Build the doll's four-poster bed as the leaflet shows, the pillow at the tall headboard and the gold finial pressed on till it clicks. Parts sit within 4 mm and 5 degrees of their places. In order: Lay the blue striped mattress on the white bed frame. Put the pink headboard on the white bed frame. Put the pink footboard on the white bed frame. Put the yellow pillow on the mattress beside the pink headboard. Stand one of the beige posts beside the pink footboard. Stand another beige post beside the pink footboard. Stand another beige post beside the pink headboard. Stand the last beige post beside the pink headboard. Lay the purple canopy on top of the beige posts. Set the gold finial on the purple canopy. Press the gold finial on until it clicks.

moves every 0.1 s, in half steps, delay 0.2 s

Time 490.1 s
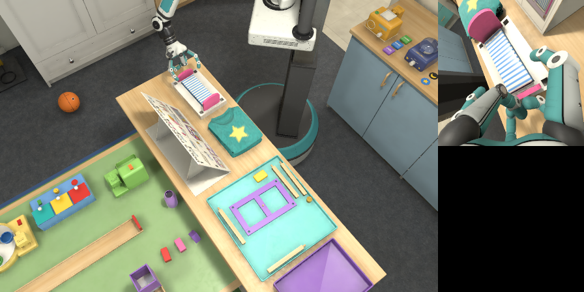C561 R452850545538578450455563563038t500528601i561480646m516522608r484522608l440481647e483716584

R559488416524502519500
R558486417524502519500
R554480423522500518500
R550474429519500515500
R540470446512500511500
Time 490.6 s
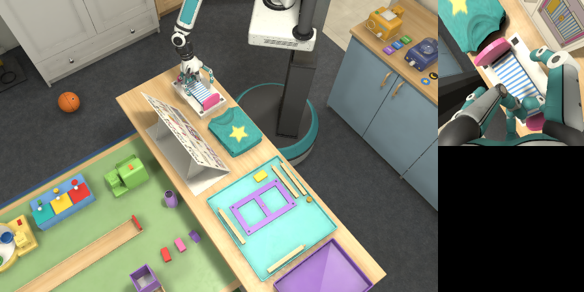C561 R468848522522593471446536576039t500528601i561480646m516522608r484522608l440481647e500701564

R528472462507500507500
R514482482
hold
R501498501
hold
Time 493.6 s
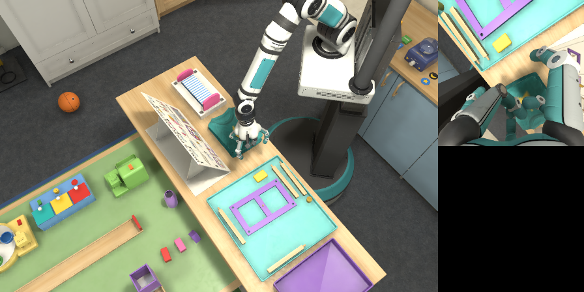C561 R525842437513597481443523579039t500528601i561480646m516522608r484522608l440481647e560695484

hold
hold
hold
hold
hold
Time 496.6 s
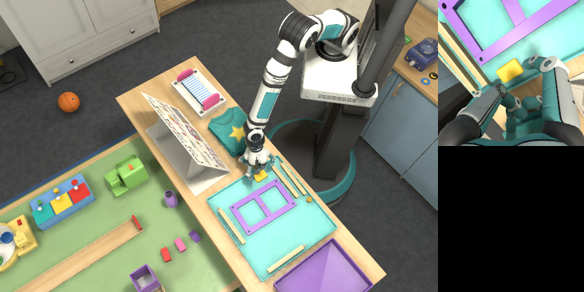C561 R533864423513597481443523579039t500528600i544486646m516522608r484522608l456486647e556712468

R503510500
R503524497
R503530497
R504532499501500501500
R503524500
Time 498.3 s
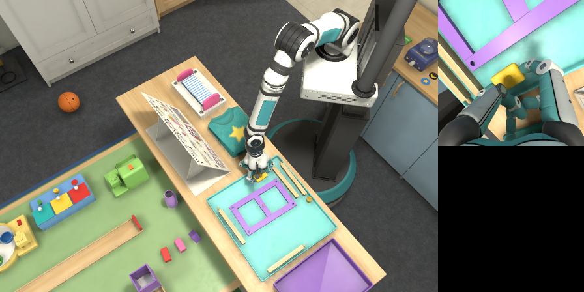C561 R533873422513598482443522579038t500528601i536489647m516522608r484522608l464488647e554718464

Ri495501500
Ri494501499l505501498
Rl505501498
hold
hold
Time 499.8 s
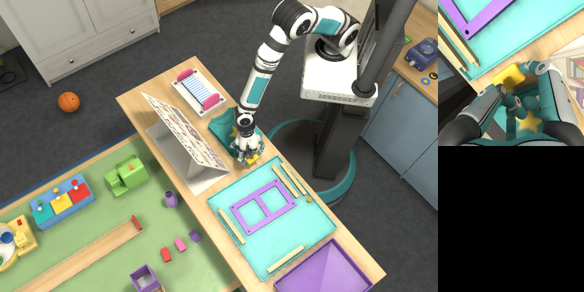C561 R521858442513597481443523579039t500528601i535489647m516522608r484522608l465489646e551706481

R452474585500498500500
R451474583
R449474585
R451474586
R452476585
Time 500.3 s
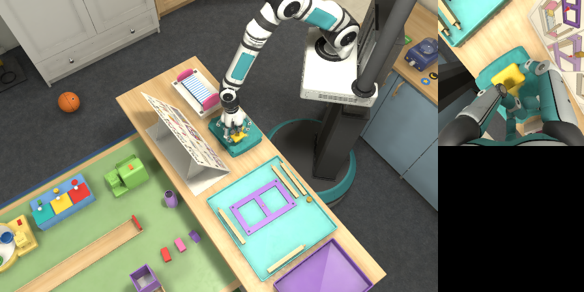C561 R508852463513597481443523579039t500528601i535489647m516522608r484522608l465489646e547702494

R451476583
R451474586
R451474586501498501500
R451476586
R451476586
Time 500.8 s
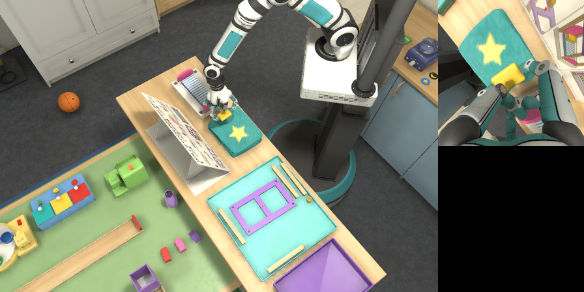C561 R494845487513597481443523579039t500528600i535489647m516522608r484522608l465489646e543701508

R451478586
R451480583
R451494583500498500500
R455512579
R470544556
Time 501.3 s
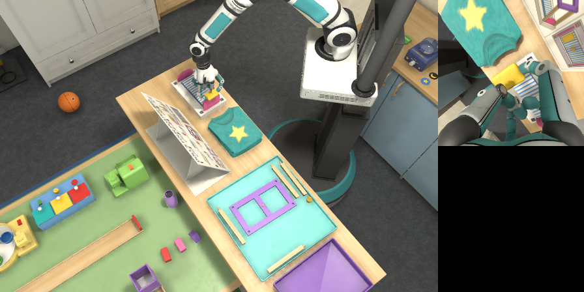C561 R478840513513597481441523578039t500528600i535489647m516522608r484522608l465489646e539704523

R486570526
R497574508
R501558501
R503538500501500501500
R503524500
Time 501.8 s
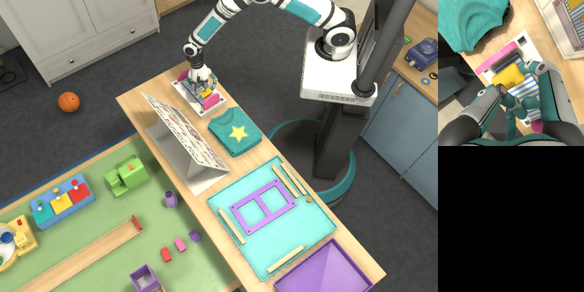C561 R473856520514597481441523578038t500528601i535489647m516522608r484522608l465489646e530717527

hold
hold
hold
hold
R501500501
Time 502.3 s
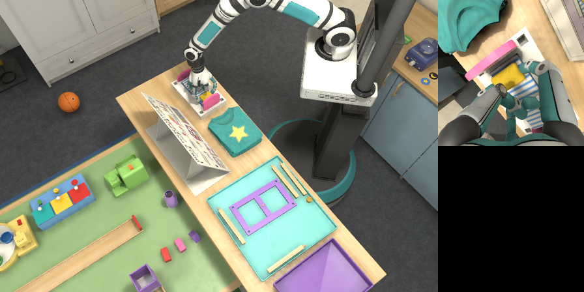C561 R473860520513597482441522578039t500528600i535489647m516522608r484522608l465489646e529719527

R504504502500504500500
R504506502500506500500
R503506500
hold
hold
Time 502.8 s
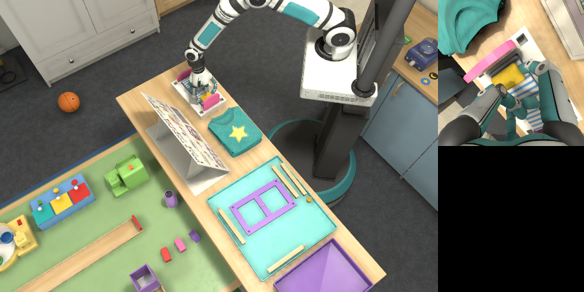C561 R473861520513597482443522579039t500528600i535489647m516522608r484522608l465489646e529720527

hold
Ri508497500l492498500
Rl493498499
hold
Ri505498500l494498500
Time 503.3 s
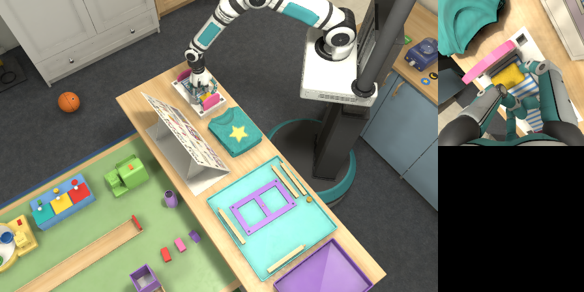C561 R473861520513597482443522579039t500528601i539487647m516522608r484522608l461488646e529720527

Ri501500499l497498501
Rl499499501
hold
hold
hold
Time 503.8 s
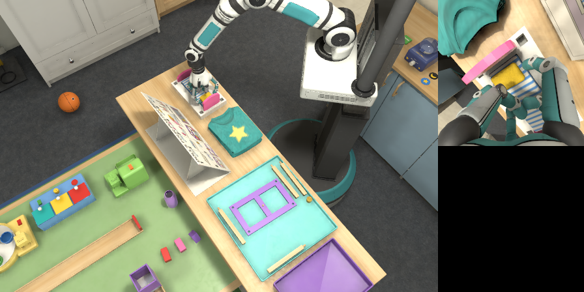C561 R473861520513597482443522579039t500528601i543486646m516522608r484522608l457486646e529720527

R501478504
R503458503
R509438495
R518430484
R535438461
R552452441
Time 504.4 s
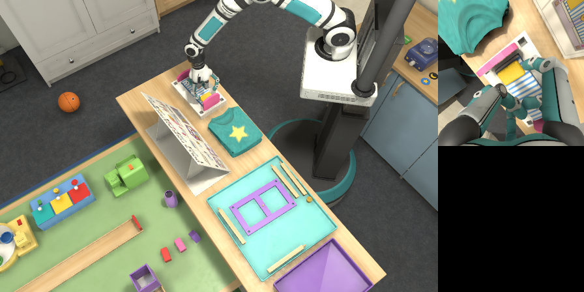C561 R474851519512598482443522579039t500528601i543486646m516522608r484522608l457486646e532714527

R560470429
R564484425499500499500
R566496423
R567500425
R567504425
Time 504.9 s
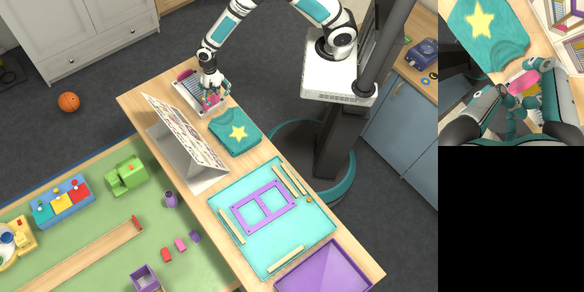C561 R489842501513597482443522579039t500528600i543486646m516522608r484522608l457486646e542701518

R564506425
R564510425
R564512425
R564514425
R564514425
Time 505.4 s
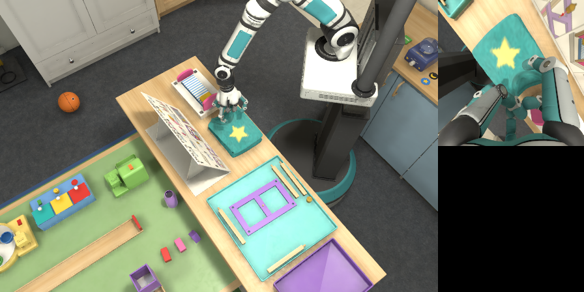C561 R507845480513597482443522579039t500528601i543486646m516522608r484522608l457486646e549696506

R564514425497500500500
R566516426
R564518427
R563520426
R561520424
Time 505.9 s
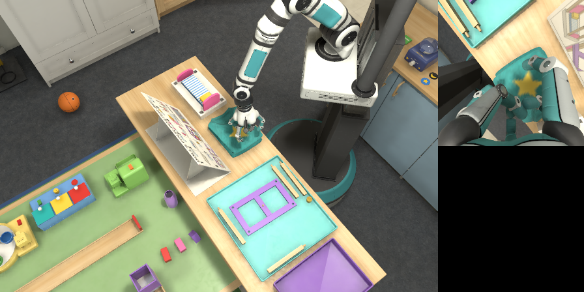C561 R524850458513597481443523579038t500528601i543486646m516522608r484522608l457486646e554696493

R563522426
R563524429
R558526433
R547526445
R535526458
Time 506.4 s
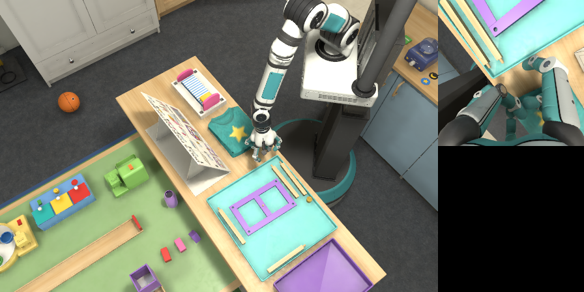C561 R541857438513597481443523579039t500528600i543486646m516522608r484522608l457486646e560700477

R523522474
R512518487
R506508495
R503502500
hold
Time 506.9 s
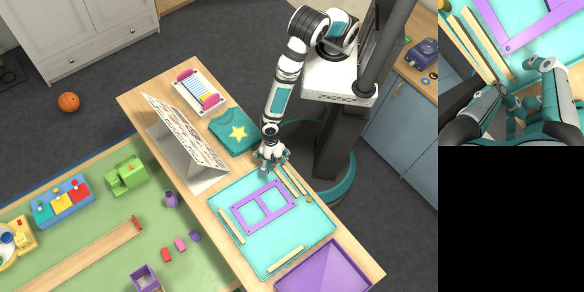C561 R548863429513597481443523579039t500528601i543486646m516522608r484522608l457486646e563706468

hold
Ri497501501l503501501
hold
R501498501i497501501
Ri497501501l503501501
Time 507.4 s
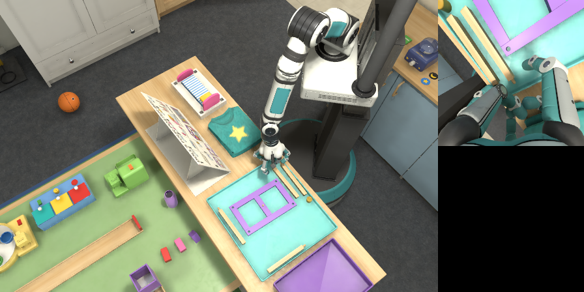C561 R549863429513597481443523579038t500528601i542487647m516522608r484522608l458487647e562706467

Ri497501501l503501501
Ri497501501l503501501
Ri496501501l503501501
Ri496501500l504501501
Ri495501500l504501500
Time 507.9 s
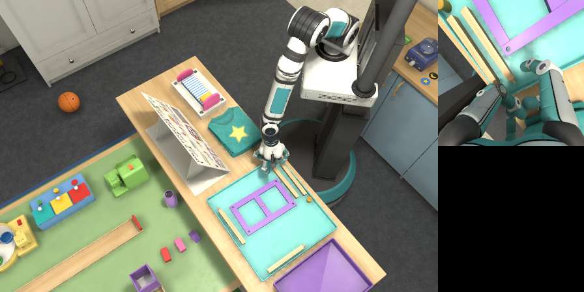C561 R548863429513597481443523579039t500528600i538488648m516522608r484522608l462488648e563706467

Ri495502499l505501500
Ri495502499l505501499
Ri495502499l505502499
Ri495502499l505502499
Ri495501499l505502499
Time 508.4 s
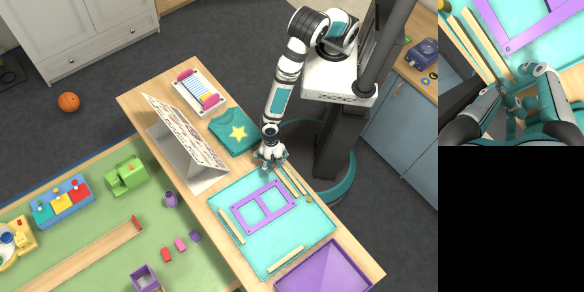C561 R548863429513597481443523579039t500528600i531490648m516522608r484522608l468489648e563706467

Ri495501499l505501499
Ri495501499l505501499
Rl504501499
Ri498501500
Rl502501500
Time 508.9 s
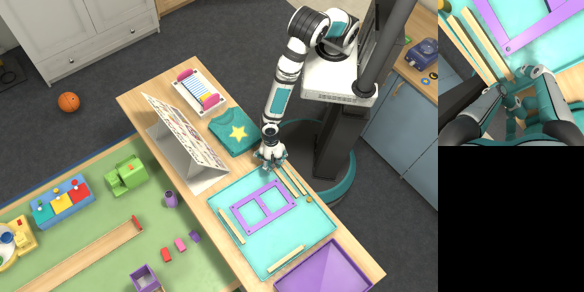C561 R548863429513597481443523579039t500528601i524492647m516522608r484522608l474492647e563706467

Rt500500498
hold
Rt500500498
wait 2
R503510500t500500501
R501524499
R501532499500498497500t500500502
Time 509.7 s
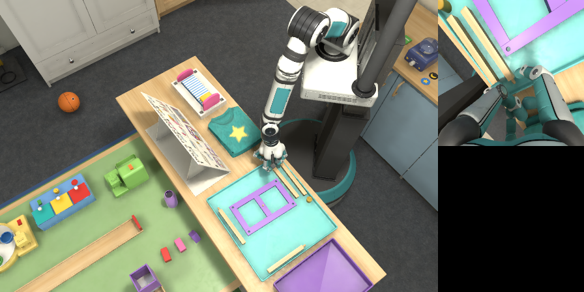C561 R548863429513597481443523579039t500528598i523492647m516522608r484522608l477493647e563706467

R503534500
R503524500500500500500
R503514503t500500498
R503506503
hold
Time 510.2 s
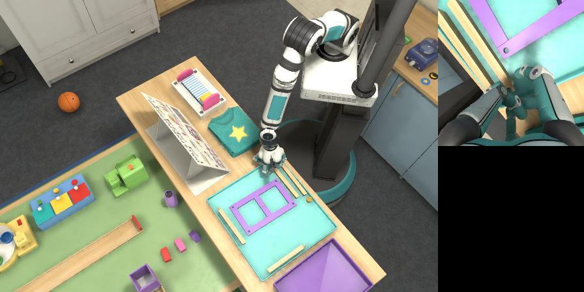C561 R549871428514597481443524579038t500528600i523492647m516522608r484522608l477493647e560713464

hold
Ri497501500l503501500
Rt500500501
Ri497501500l503501500
Rt500500502i497501500l503501500
Ri497501500l503501500
